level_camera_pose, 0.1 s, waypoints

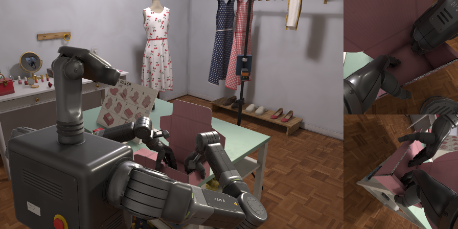R 110 685 1021, 34 93 16, -76 17 63, 32, tips 15 26 124, 21 75 125, 4 71 126, -12 68 121, -27 70 109. L -25 683 1060, 6 95 -32, -63 -21 -75, 96, tips 15 6 124, 21 -104 125, 4 -105 125, -12 -104 122, -28 -102 103. Base. Camera 1516, 0 37 93, 100 0 0
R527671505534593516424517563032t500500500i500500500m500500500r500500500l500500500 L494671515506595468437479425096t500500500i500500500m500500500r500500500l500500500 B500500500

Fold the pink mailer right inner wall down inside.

R528671505534593516424517562028t500504500i499499500r500495500l500495500 L493674514504594465438475426094m500505501r499499499l499498500
